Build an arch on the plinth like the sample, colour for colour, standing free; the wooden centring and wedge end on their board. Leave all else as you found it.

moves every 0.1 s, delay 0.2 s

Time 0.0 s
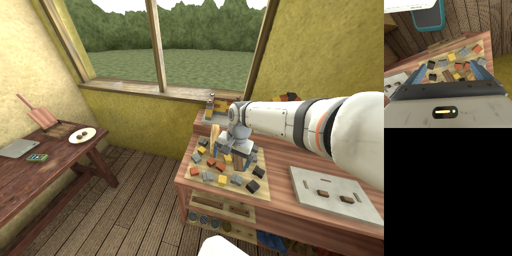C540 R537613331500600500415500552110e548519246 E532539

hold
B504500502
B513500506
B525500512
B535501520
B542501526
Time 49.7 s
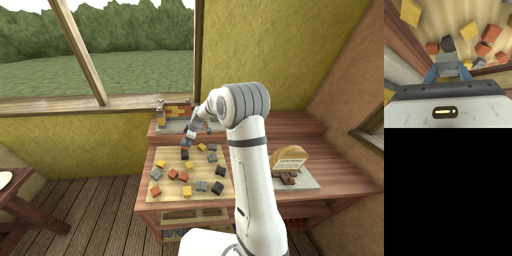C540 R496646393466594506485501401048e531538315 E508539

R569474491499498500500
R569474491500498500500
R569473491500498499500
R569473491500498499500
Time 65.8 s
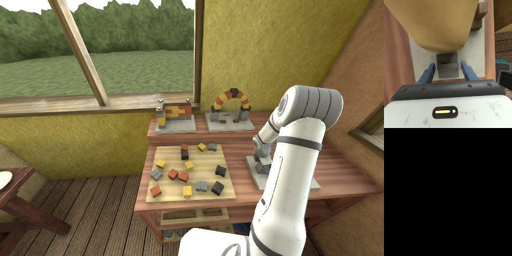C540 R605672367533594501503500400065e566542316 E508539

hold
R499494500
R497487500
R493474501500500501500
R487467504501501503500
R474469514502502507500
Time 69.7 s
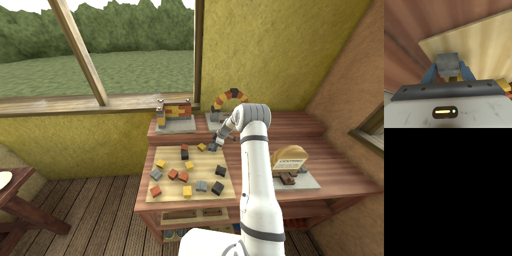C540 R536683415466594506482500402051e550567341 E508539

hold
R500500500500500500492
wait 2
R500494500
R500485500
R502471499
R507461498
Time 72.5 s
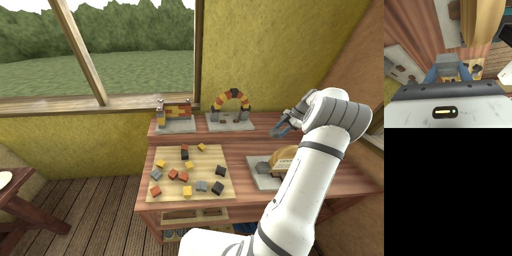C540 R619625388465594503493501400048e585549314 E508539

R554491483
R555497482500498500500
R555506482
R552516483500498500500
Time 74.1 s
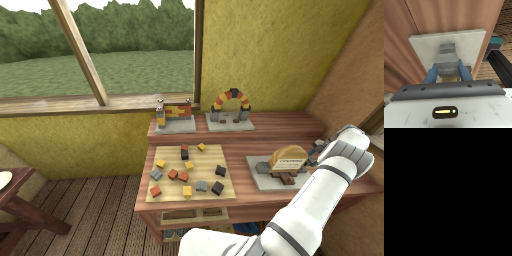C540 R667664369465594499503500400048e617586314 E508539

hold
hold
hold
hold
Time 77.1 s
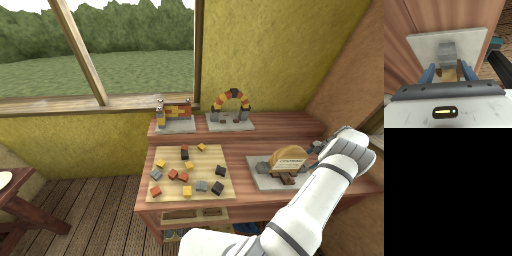C540 R666659369467594499503500400065e614580313 E508539

R485444496499501496500
R472450494500501496500
R462459493500501495500
R453470491499501495500
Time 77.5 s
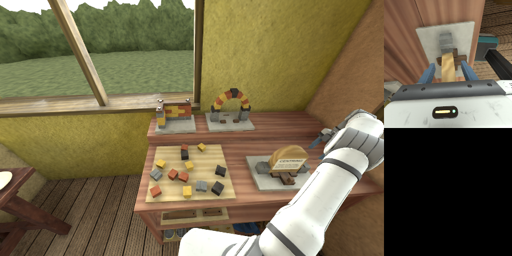C540 R664639368472596499501499400065e609568310 E508539

R448479490499501496500
R444489490499501496500
R443496490499502496500
R442503490499502496500
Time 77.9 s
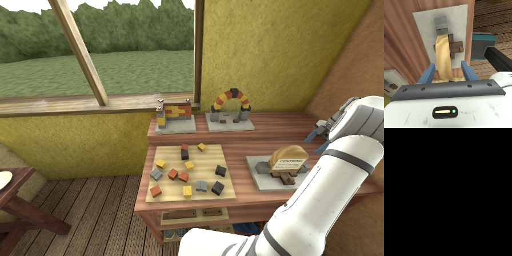C540 R646626365479598499499499400065e593547304 E508539

R443507491500501496500
R443510491500501496500
R443511490500501496500
R444514490499501496500
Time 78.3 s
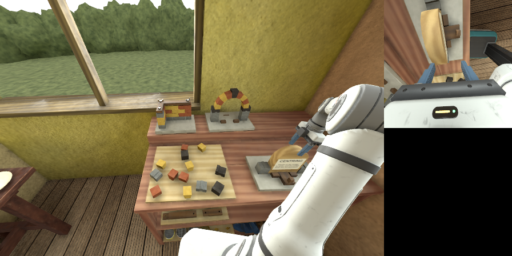C540 R620627360486599499497499400065e573531294 E508539

R445516491499501496500
R445517492500502496500
R445517491500502496500
R445518490500501496500
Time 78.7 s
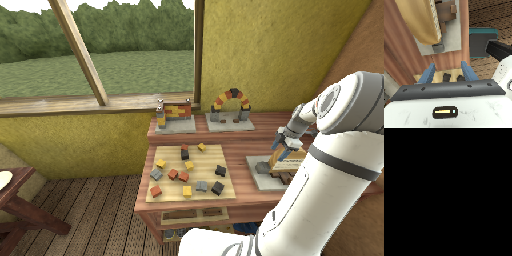C540 R600632357491600499496498400065e563527290 E508539

R446518491499501496500
R446519491499501496500
R445518491500502496500
R445518491500502496500
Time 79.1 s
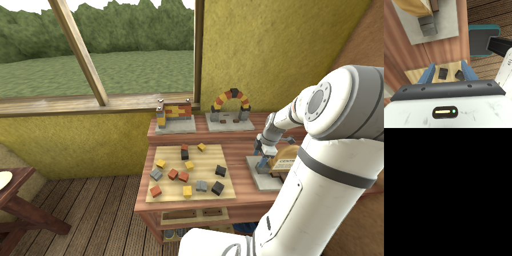C540 R578640353497600498493498400065e554524286 E508539

R445518491500501496500
R446519492500501496500
R446519491500501496500
R445518491500501496500
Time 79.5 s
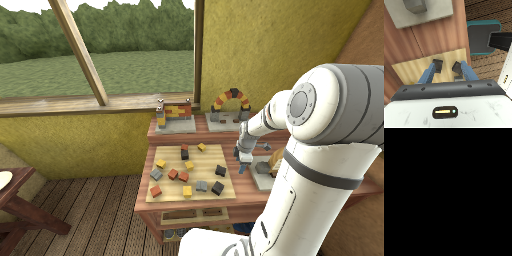C540 R553648349505600498491499400065e544523286 E508539

R445518491500501496500
R446520492500502496500
R448522492500502496500
R453526492500501496500
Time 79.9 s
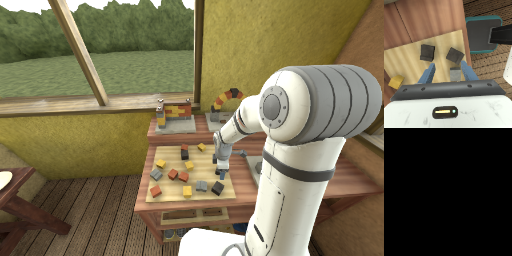C540 R534655346510599498490499401065e537524289 E508539

R462528494500501497500
R476524497500501498500
R489518499
R497510499
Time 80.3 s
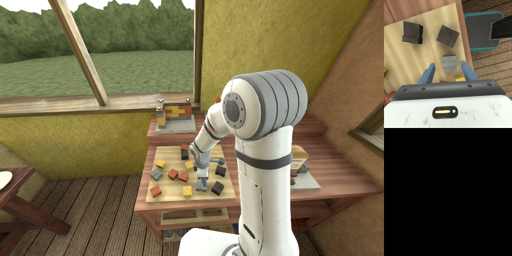C540 R514666342517599498488500401065e523530299 E508539

hold
hold
hold
hold
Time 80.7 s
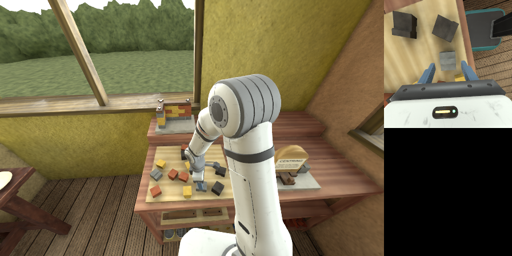C540 R512670342517599498487500401065e522531301 E508539

R501504501
R501509501
R501517501
R500522500
R500522499
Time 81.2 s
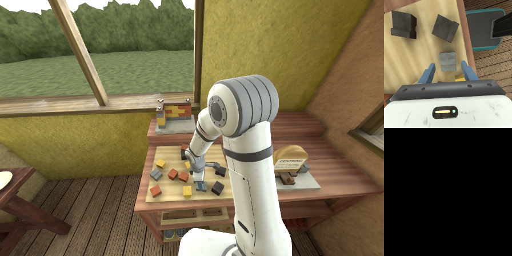C540 R513672342517599498487500401065e520533304 E508539

R500518500
R500513500
R500510500500500500478
R500506500
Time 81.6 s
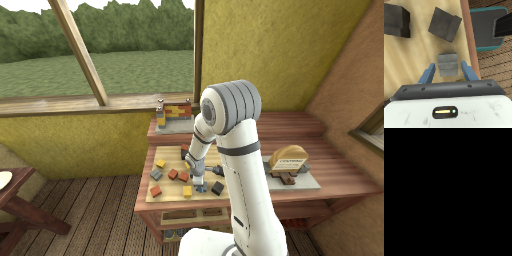C540 R513681342517599498487500401065e518538311 E508539

R500503500
hold
hold
hold
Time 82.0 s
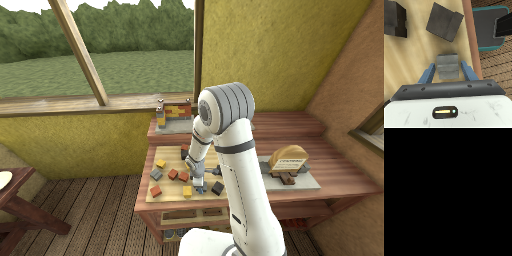C540 R513683342517599498487500401065e517539312 E508539

hold
hold
hold
hold
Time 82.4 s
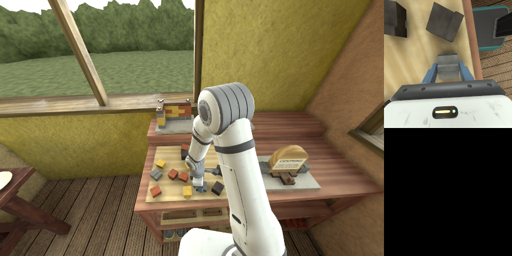C540 R513683342517599498487500401048e517539312 E508539

R500494500500500500492
R501486500
R504472500
R509462502
R523462507500499500500
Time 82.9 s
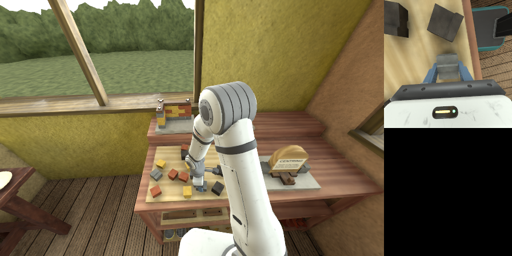C540 R513679342517599498487500401048e519536308 E508539

R539469512500497500500
R550478515500497500500
R555484515500497500500
R556489516500497499500
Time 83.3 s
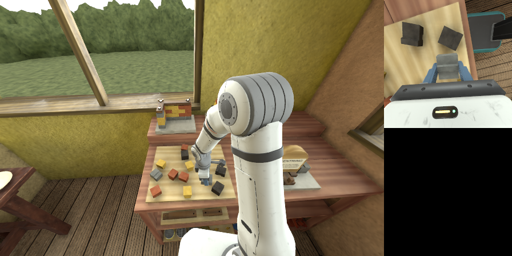C540 R522667345517599498489500401048e527530300 E508539

R556491516500497499500
R556491516500497499500
R556490516
R557490516501497499500
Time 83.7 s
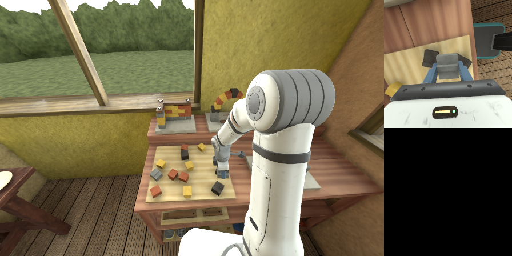C540 R546661352516599499493500400048e541528298 E508539

R556491517501497499500
R556491516500497499500
R556491517500497500500
R557493517500497500500
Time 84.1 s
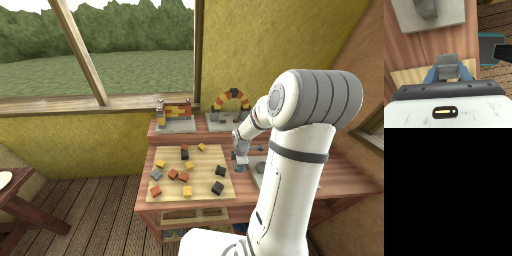C540 R566658357517599500497501400048e548528299 E508539

R556495516500497499500
R552501513500498499500
R546507511500498499500
R532511507
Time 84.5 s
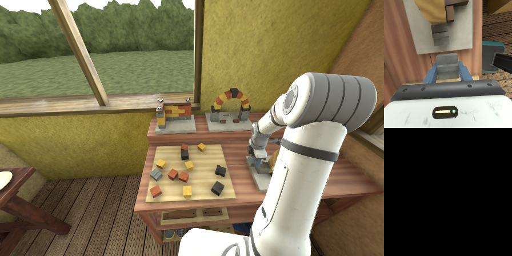C540 R591655365517599500501500400048e560532303 E508539

R518510504
R506506502
R502503500
hold
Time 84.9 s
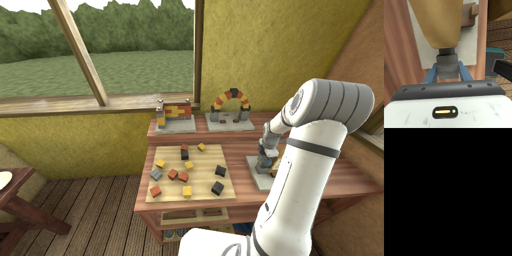C540 R602658367517599500502500400048e565535307 E508539

R500500500500499500500
R500499500
hold
hold
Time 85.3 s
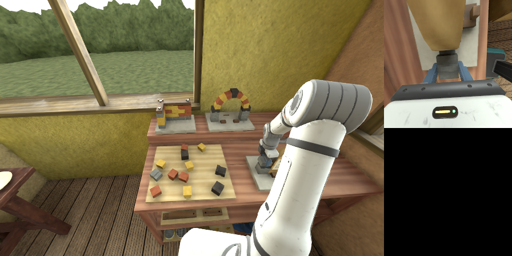C540 R603659367517599501503500400048e566536307 E508539

R503504500
R505509500501500500500
R506511500
R505510499
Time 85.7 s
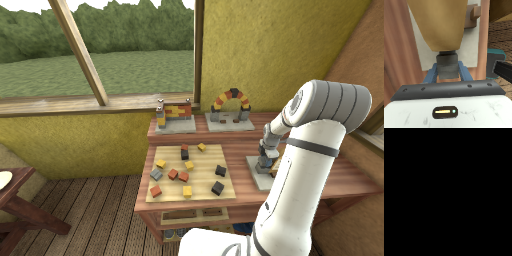C540 R604660367517599501503500400048e566536308 E508539

R503508499
R501507500
R499504500
R498501500
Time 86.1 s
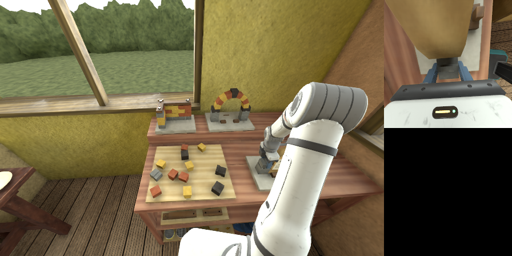C540 R605664367517599501503501400048e568538310 E508539

hold
R499499500
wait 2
R500500500500500500517
hold
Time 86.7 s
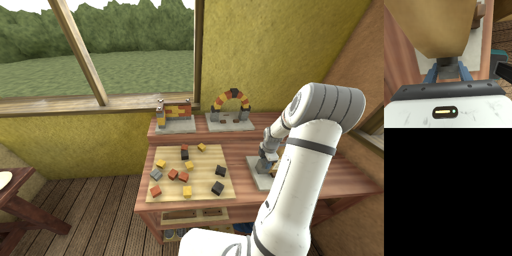C540 R605665367517598501503501400048e568539310 E508539

hold
hold
hold
hold
hold
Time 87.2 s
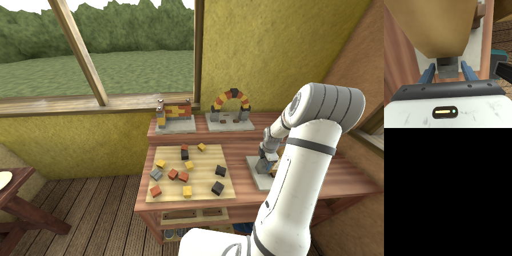C540 R605665367517598501503501400065e568539310 E508539

hold
R499493499
R498485499
R493472499500501501500
R486465499500502501500
R469469499500504500500
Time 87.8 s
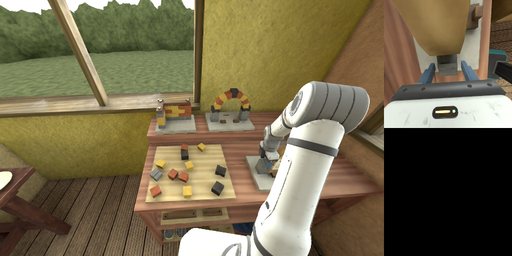C540 R604660367517599501503501400065e566536307 E508539

R453480497500506500496
R442492497500507500500
R440500496499507501500
R440504496499507501500
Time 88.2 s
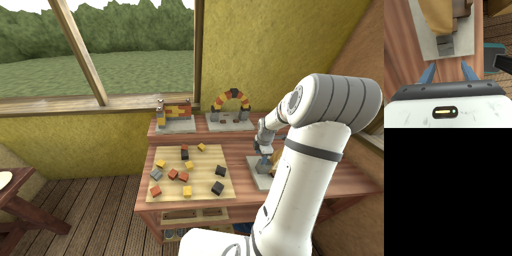C540 R587650366517599500496501400061e557530301 E508539

R441505497500507501500
R441505497500507501500
R440505496500507501500
R440506496500507500500
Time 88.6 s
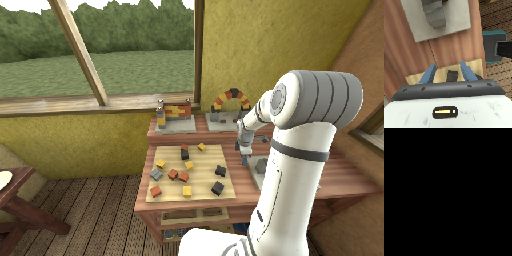C540 R563652365516599498486501401061e547529300 E508539

R440506497500507500500
R440506496500507501500
R440505497500508501500
R441505496500508501500
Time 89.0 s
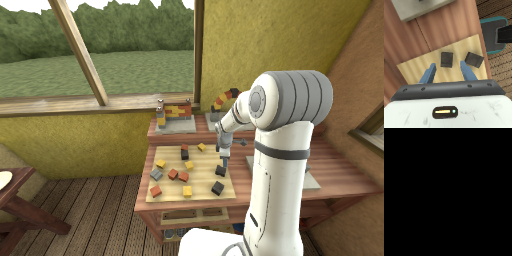C540 R542654363517599497477501403061e539529301 E508539

R441505497499507501500
R441506497499507501500
R440506497500507501500
R440506497500507501500
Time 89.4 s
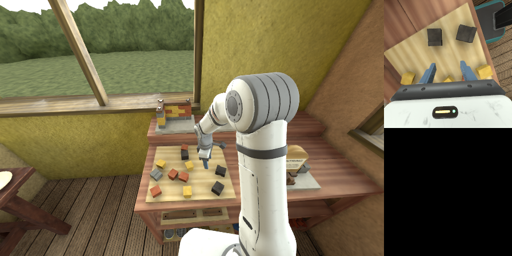C540 R515656362516599495466500406061e526532304 E508539

R440505496500507500500
R440505497500507500500
R440505497500507500500
R441505497500507501500
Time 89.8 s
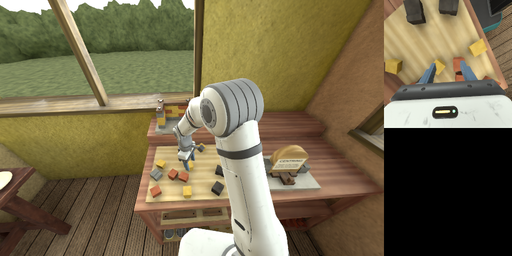C540 R494658360515599494458501409061e518535305 E508539

R441506496499507501500
R441506496499507500500
R442508497500507500500
R448514497500506500500
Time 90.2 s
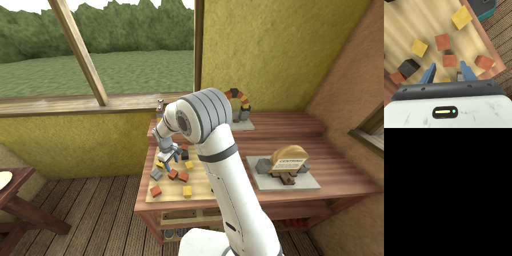C540 R470661359515599492449500414061e505541308 E508539

R456519497500506501500
R472519498500504501500
R487515500
R497509500500501500500
